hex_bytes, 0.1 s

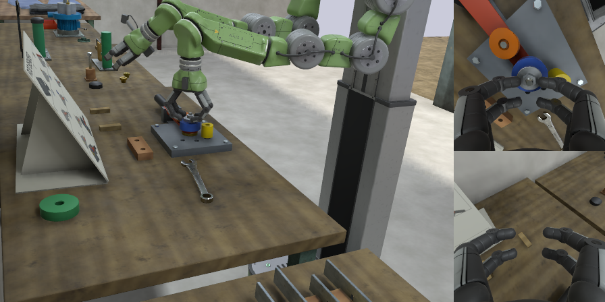R -333 364 1504, -72 67 18, 24 0 97, 39, tips 19 -27 130, 18 28 130, -18 27 130, -18 -28 130. L -79 463 1286, 0 100 0, 97 0 -24, 23, tips 19 19 131, 18 -20 130, -18 -19 130, -18 19 130. Base. Camera 1424, 3 39 92, 100 -7 0

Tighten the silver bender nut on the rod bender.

800800800800800800B1B8008008008008008008008008008008008007FF8127FE80080172ED13800800800800800800800800800800800800800800800
